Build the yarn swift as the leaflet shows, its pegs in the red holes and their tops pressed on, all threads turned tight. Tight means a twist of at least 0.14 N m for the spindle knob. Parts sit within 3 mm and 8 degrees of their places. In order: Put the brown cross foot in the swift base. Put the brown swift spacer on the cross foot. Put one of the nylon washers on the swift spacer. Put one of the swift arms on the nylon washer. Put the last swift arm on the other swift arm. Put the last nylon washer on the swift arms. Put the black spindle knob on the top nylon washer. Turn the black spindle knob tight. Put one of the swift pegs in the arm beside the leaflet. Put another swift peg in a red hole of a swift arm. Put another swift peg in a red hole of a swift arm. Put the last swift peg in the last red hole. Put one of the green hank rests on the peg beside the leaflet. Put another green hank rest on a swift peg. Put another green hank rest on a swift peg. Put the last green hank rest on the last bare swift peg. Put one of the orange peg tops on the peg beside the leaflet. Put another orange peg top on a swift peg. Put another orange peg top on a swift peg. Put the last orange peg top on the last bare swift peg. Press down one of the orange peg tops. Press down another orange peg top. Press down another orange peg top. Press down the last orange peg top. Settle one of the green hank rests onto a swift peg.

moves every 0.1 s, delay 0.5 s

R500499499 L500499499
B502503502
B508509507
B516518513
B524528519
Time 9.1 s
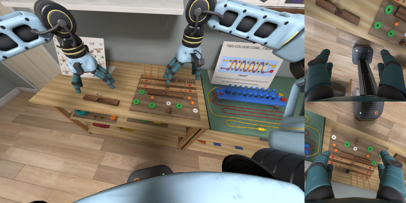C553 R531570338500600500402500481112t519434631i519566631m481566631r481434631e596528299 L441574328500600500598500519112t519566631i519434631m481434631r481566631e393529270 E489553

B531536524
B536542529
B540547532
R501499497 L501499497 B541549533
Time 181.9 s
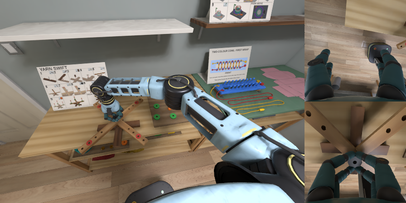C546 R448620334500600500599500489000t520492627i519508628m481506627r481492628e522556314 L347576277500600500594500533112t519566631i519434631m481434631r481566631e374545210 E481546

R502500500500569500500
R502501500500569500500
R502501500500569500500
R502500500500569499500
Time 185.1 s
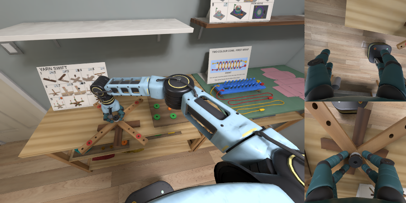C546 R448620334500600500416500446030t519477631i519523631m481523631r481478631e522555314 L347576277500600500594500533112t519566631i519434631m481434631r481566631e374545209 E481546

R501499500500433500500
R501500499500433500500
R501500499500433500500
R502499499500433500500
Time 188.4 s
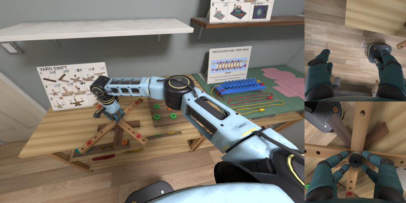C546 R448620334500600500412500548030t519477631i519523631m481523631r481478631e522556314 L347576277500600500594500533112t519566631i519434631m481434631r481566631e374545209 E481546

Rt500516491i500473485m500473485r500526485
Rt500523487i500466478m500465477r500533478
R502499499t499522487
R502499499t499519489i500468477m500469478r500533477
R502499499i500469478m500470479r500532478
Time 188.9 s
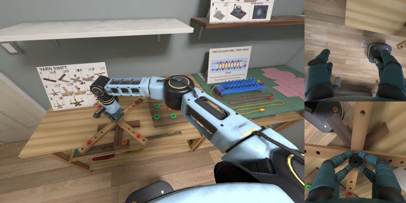C546 R448620334500600500412500548010t519486631i519513631m481514631r481488630e522556314 L347576277500600500594500533112t519566631i519434631m481434631r481566631e374545209 E481546

R502500499t499517490
Rt498517491i500469479m500471480r500531479
R502501499
Rt498515492i500471481m500473482r500530481
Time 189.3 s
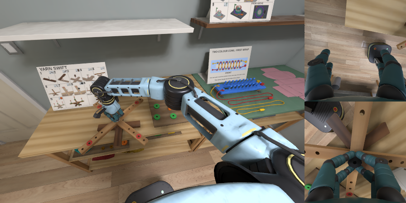C546 R448620334500600500412500548000t520494627i519508629m481507628r481492629e522556314 L347576277500600500594500533112t519566631i519434631m481434631r481566631e375545209 E481546

R502502499
Rt498513493i500472483m500474484r500528483
R502501499i500473483m500475484
R502501499500508500500i500474484m500476485r500527484
R502501499500528500500t498512494
R502501499500548500500
R502501499500561500500i500475485m500477486r500526485
R502501499500566501500t498512494r500525485
R502500499500567501500i500476486m500478487r500525486
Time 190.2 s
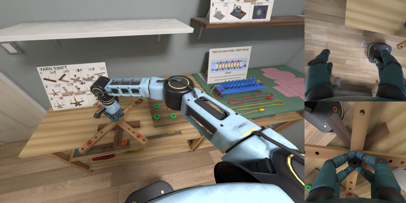C546 R448621334500600500412500548000t520494627i519508629m481507628r481492629e522556314 L347576277500600500594500533112t519566631i519434631m481434631r481566631e374545210 E481546

R502500499500568501500t498511494
R501501499500568500500
R501501499500568500500t498511495i500477487m500479488r500524487
R501501499500567500500
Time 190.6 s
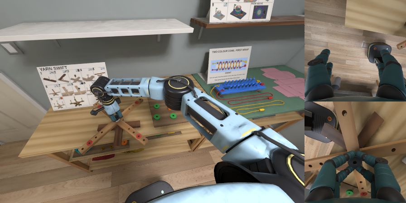C546 R448621334500600500449500586000t520494628i519508629m481507629r481492629e522556314 L347576277500600500594500533112t519566631i519434631m481434631r481566631e374545210 E481546

R501500499500567500500
R501501499500567500500i500478488r500523487
R501501500500568500500t498510495m500480489r500522488
R501501500500568500500i500479489
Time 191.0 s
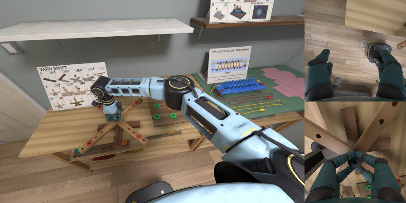C546 R448621334500600500524500597000t520494628i519508629m481507629r481492629e522556314 L347576277500600500594500533112t519566631i519434631m481434631r481566631e374545210 E481546

R501500500501567500500t498509496i500480490m500481490r500521489
R501501499501567500500r500520490
R501501500501567500500m500482491
R501501500500567500500t498508496i500481490m500483491r500519490
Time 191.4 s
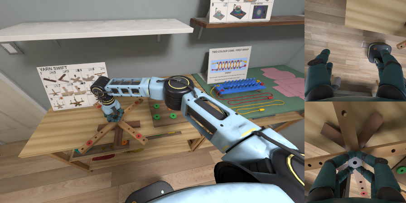C546 R448621334500600500586500552000t520494628i519508629m481508629r481492629e522556314 L347576277500600500594500533112t519566631i519434631m481434631r481566631e374545210 E481546

R501500500500567500500i500482491m500483492r500518491
R501501500500568500500t499508497m500484492
R502501500500560500500t499507497i500483492
R502501500500539500500r500517492
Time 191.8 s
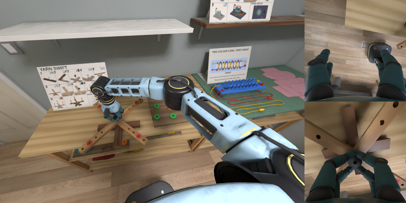C546 R448620334500600500597500476000t520493628i519508630m481508629r481492629e522556314 L347576277500600500594500533112t519566631i519434631m481434631r481566631e374545210 E481546

R502501500500519500500i500484493m500485493
Rt498507497i500485493m500486493r500516493
R502500500500498500500r500515493
R502500499500497500500
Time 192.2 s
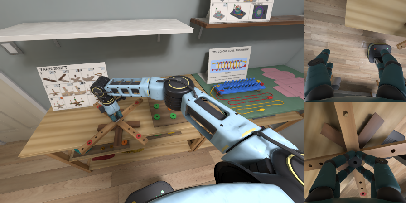C546 R448620334500600500552500415000t520493629i519508630m481508629r481492629e522556314 L347576277500600500594500533112t519566631i519434631m481434631r481566631e374545210 E481546

hold
Rr500516493
hold
R502500500500503500500t499506497i500486493m500487493r500515493
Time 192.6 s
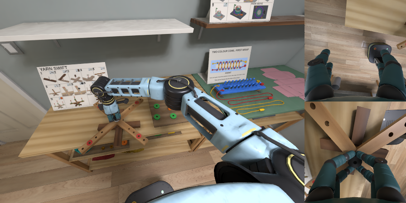C546 R448620334500600500530500405000t520493629i519508630m481509630r481492630e522556314 L347576277500600500594500533112t519566631i519434631m481434631r481566631e374545210 E481546

R502501500500516500500t499506498i500487494m500487495r500514494
R502501500500530500500t499505498i500488494m500488495r500513494
R502501499500540500500i500488495m500488495
R502502499500541500500i500489495m500488495r500512495
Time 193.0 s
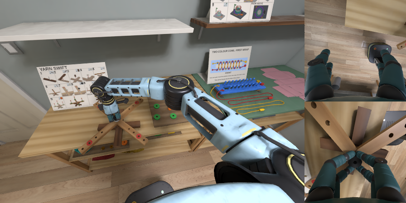C546 R448620334500600500532500405000t520493629i519508630m481509630r481491630e522556314 L347576277500600500594500533112t519566631i519434631m481434631r481566631e374545210 E481546

R502502499500530500500t499505498m500489495r500511495
Ri500491496r500510496
Rm500490496r500509496
Rt499505499
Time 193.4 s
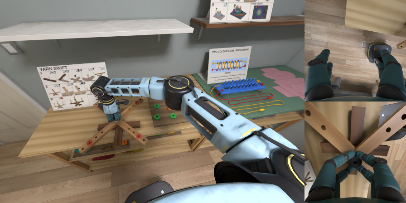C546 R448620334500600500506500400000t520492629i519508630m481509630r481492630e522556314 L347576277500600500594500533112t519566631i519434631m481434631r481566631e374545210 E481546

hold
R501500500500500500500t499504498i500492496m500491496
Rt499505498m500490496
hold
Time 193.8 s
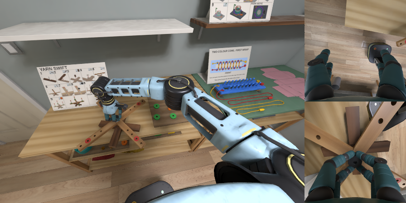C546 R448620334500600500481500402000t520491629i519508630m481509630r481492630e522556314 L347576277500600500594500533112t519566631i519434631m481434631r481566631e374545210 E481546

R501500499
hold
R501499499500500500500
hold
hold
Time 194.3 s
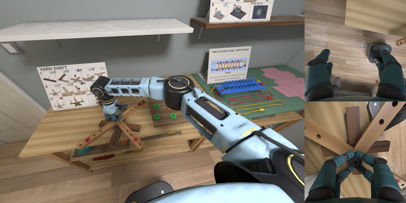C546 R448620334500600500482500402000t520491630i519508630m481510630r481492630e522556314 L347576277500600500594500533112t519566631i519434631m481434631r481566631e374545210 E481546

hold
Rt499504498i500491496m500491496r500508496
Rt499499500i500497498m500497498r500502498
Rt499492501i500507500m500506500r500493500
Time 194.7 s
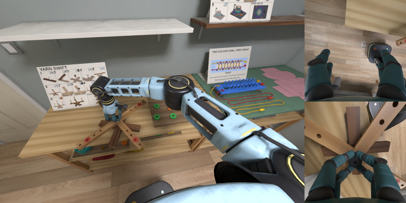C546 R448620334500600500482500402000t520492630i519508630m481510630r481492630e522556314 L347576277500600500594500533112t519566631i519434631m481434631r481566631e374545210 E481546

Rt499488502i500512501m500511501r500488501
Rt499488501i500513501m500512501r500487501
R502499499t499492501i500512502m500511502r500488502
Rt500498500i500510501m500509501r500495501
Ri500508501m500508501r500499500
Rt500501500i500501500m500501500r500501500
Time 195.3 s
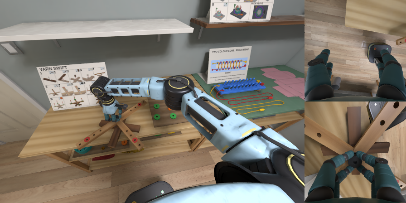C546 R448620334500600500482500402010t519485630i519512630m481513630r481488630e522556314 L347576277500600500594500533112t519566631i519434631m481434631r481566631e374545209 E481546

Ri500497500m500498500
Rm500497500r500501500
Rr500501500
hold
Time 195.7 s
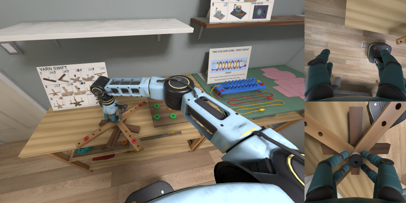C546 R448620334500600500482500402029t519479631i519524631m481523631r481478631e522556314 L347576277500600500594500533112t519566631i519434631m481434631r481566631e374545209 E481546

Rm500499500
hold
R501494500500501500500
R501486500500502500500
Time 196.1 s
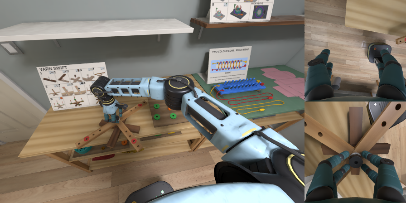C546 R448620334500600500482500402025t519479631i519521631m481521631r481479631e522556314 L347576277500600500594500533112t519566631i519434631m481434631r481566631e374545209 E481546

R504477501500500500500
R508470502500497499500
R520469506499490496500
R534471510499481491500
R548478515500473487500
R557485519501467484500
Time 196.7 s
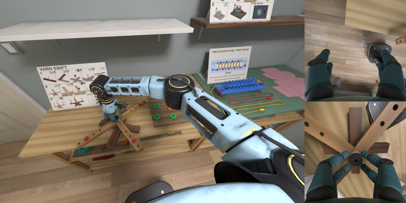C546 R448617334500600500481500402025t519479631i519521631m481521631r481479631e522555314 L347576277500600500594500533112t519566631i519434631m481434631r481566631e374545209 E481546

R563492520502464483500
R566497521504463482500
R566501523506463482500
R565502525507463483500
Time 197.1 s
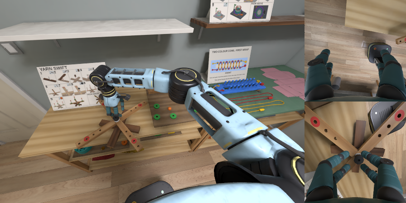C546 R457607337508600501498501400025t519479631i519521631m481521631r481479631e528549317 L347576277500600500594500533112t519566631i519434631m481434631r481566631e374545210 E481546

R564503529509463484500
R562504533510463485500
R559504537512463487500
R555504541513463488500
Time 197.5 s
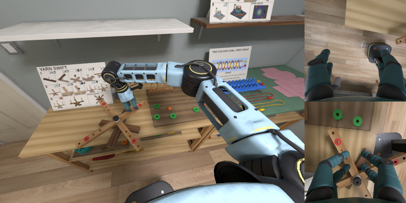C546 R478605345524596512540502408025t519479631i519521631m481521631r481479631e540545320 L347576277500600500594500533112t519566631i519434631m481434631r481566631e374545209 E481546

R551504546515464490500
R547504549516464492500
R542504553516463494500
R539504556517463495500e551505483
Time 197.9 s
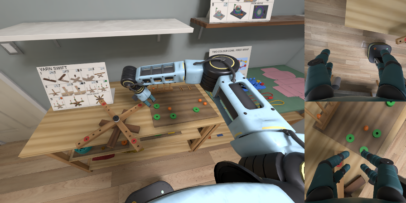C546 R499607356530589535574501433025t519479631i519521631m481521631r481479631e556542322 L347576277500600500594500533112t519566631i519434631m481434631r481566631e374545209 E481546

R536505559518463497500e546509482
R533505561518463499500e542512481
R530507561517464501500e531514485
R526508561516466503500e521521490
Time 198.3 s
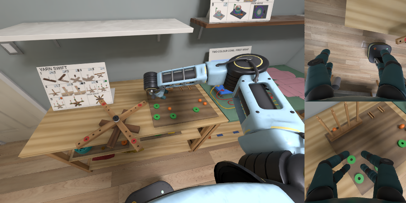C546 R516608376515577562597501475025t519479631i519521631m481521631r481479631e574542318 L346576277500600500594500533112t519566631i519434631m481434631r481566631e374545209 E481546

R519509555513473503500e508523497
R512509546510481503500e495521505
R505508534e486515508
R499506522e486510507
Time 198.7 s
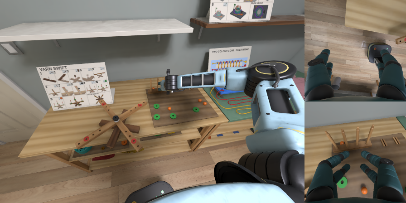C546 R525610397487563577599500517025t519479631i519521631m481521631r481479631e588545313 L346576277500600500594500533112t519566631i519434631m481434631r481566631e374545210 E481546

R497503512
hold
hold
hold
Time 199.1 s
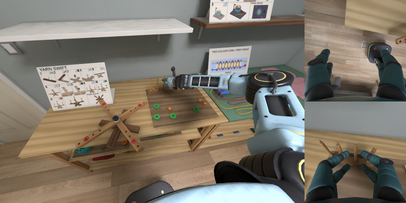C546 R528613411470555578593500536025t519479631i519521631m481521631r481479631e588551313 L346576277500600500594500533112t519566631i519434631m481434631r481566631e374545209 E481546

hold
hold
hold
R501500499
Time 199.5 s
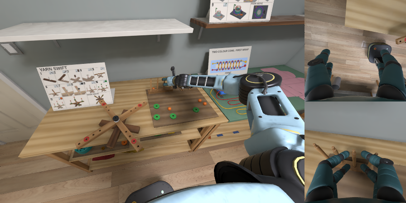C546 R527614414468554578593500537025t519479631i519521631m481521631r481479631e586553314 L346577277500600500594500533112t519566631i519434631m481434631r481566631e374546209 E481546

hold
hold
hold
R500500499
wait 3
R496500507500498500500
R492501514
R489502519500498500500
R490503517
R494502511
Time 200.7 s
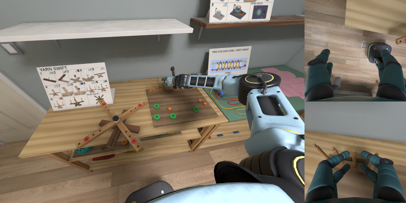C546 R527614414469554578593500537025t519479631i519521631m481521631r481479631e586553314 L346577277500600500594500533112t519566631i519434631m481434631r481566631e374545209 E481546

hold
R501500501
hold
hold
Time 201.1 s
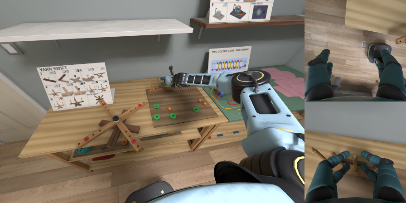C546 R524615420467554577592500539025t519479631i519521631m481521631r481479631e579553317 L346577277500600500594500533112t519566631i519434631m481434631r481566631e374545209 E481546

hold
Rm500492500r500508500
hold
Rm500491500r500508500
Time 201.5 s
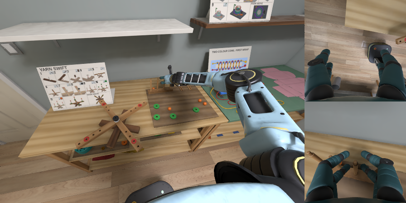C546 R523616421467554577592500539025t519479631i519521631m481521631r481479631e576553318 L346576277500600500594500533112t519566631i519434631m481434631r481566631e374546209 E481546

Rm500494500r500506500
hold
Rm500494499r500507499
Rm500491498r500509498
Rm500489496r500512497
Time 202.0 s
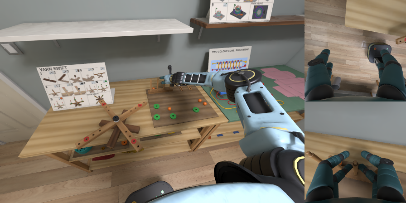C546 R523616421467554577592500539025t519479631i519521631m481514631r481486631e576553318 L346577277500600500594500533112t519566631i519434631m481434631r481566631e374545209 E481546

Rm500486495r500513496
Rm500485494r500514494
Rr500513494
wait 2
R501493499
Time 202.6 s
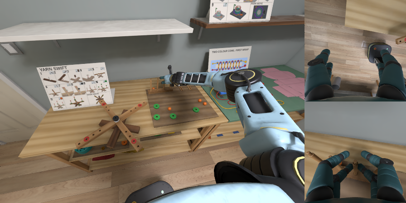C546 R523615421467554577592500539025t519479631i519521631m481512632r481489633e576553318 L346577277500600500594500533112t519566631i519434631m481434631r481566631e374546209 E481546

R501485499
R501478498e504490499
R500475497e506491498
R497468494500498500500e509488496
R491461489500496500500e512486494
R482458479500494500500
